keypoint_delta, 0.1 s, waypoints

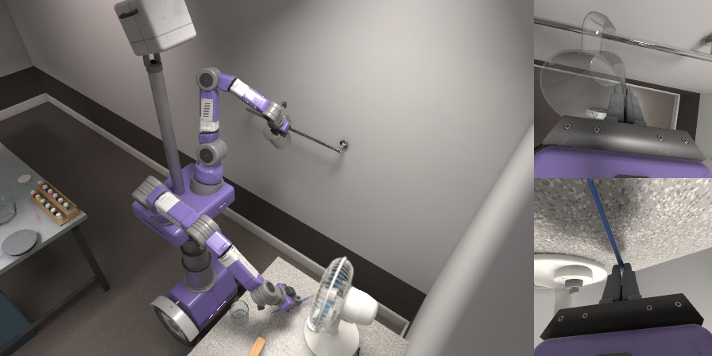R 146 1330 726, 61 74 27, -41 0 91, 7. L 100 1034 1434, 28 84 47, 81 5 -58, 7. Camera 1378, 1 68 73, 100 -2 0

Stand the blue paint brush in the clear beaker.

R500501499497500509502500496 L500499500493501504505502495
